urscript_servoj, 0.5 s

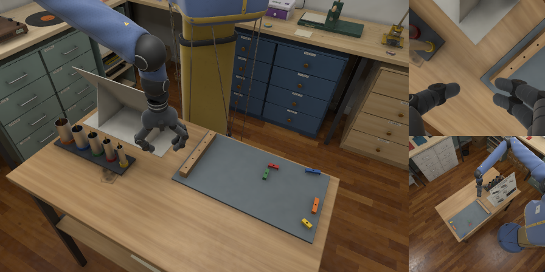R joints 90 60 -111 112 -70 -7 53, 640 -401 148, -1 2 -100, 4 100 2, 57, tips 0 -40 166, 15 39 167, -15 39 167. Torso joints 926. Base. Camera 1317 -474 853, -68 22 -70, 28 96 3
servoj([1.5677, 1.0522, -1.9375, 1.9544, -1.2218, -0.1247, 0.9174])
rq_move(159)
set_thumb([0.000, -0.040, 0.166])
set_index([0.015, 0.039, 0.167])
set_middle([-0.015, 0.039, 0.167])
set_torso([0.926])
set_base([0.000, 0.000, 0.0000])

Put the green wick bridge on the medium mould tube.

servoj([1.5214, 0.8436, -1.9067, 1.9004, -1.2150, -0.1522, 1.3429])
set_thumb([0.000, -0.040, 0.165])
set_index([0.015, 0.040, 0.167])
